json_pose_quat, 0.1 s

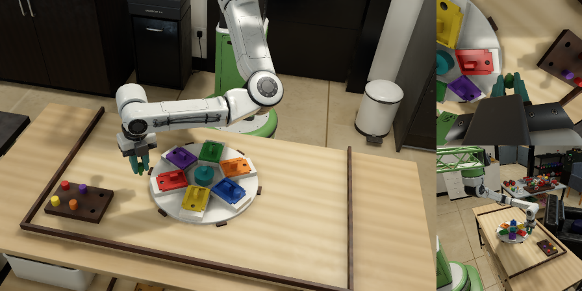R 720 -152 112, 1 0 -100, 64 -77 1, 20. Base. Camera 1524 223 986, -73 -14 -67, -21 98 3
{"arm": {"position": [0.720, -0.152, 0.112], "rotation": [0.004, 0.941, 0.339, 0.005], "gripper": 0.020}, "base": [0.000, 0.000, 0.000]}

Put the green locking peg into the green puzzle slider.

{"arm": {"position": [0.670, -0.111, 0.119], "rotation": [0.001, 0.946, 0.323, 0.002], "gripper": 0.000}}
